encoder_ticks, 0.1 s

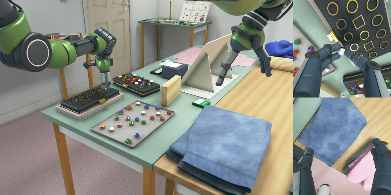R joints -13 58 32 25 -111 38, 723 -21 261, 19 6 -98, 91 -39 15, 126, tips 0 -75 146, 12 74 147, -12 74 147. L joints 28 16 74 -30 -63 -129, 529 517 87, -1 -1 -100, 30 95 -1, 7, tips 0 13 144, 12 -11 146, -12 -10 146. Torso joints 715. Camera 108 -409 503, 52 74 -42, 82 -57 -1
1895,2709,2410,2329,786,2482,126,0,-75,146,12,74,147,-12,74,147,2371,2233,2893,1709,1327,585,7,0,13,144,12,-11,146,-12,-10,146,715

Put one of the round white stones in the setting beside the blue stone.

1895,2707,2414,2329,784,2482,126,0,-75,146,12,74,147,-12,74,147,2409,2270,2824,1756,1414,491,0,0,3,140,12,-2,142,-12,-2,143,715
